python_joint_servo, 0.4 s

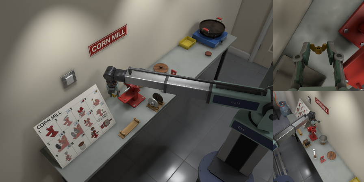R joints 68 86 215 215 -8 -85 76, 352 -841 84, -12 -7 -99, -60 80 2, 37. Torso joints 701. Base. Camera 1062 -35 1275, -51 -44 -74, -65 76 0
arm.servo_j([1.191, 1.501, 0.215, 0.215, -0.141, -1.482, 1.323])
arm.gripper.move(0.037)
torso.move(0.701)
base.move(0.000, 0.000, 0.000)

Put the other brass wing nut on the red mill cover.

arm.servo_j([1.060, 1.553, 0.194, 0.194, -0.764, -1.572, 1.513])
arm.gripper.move(0.034)
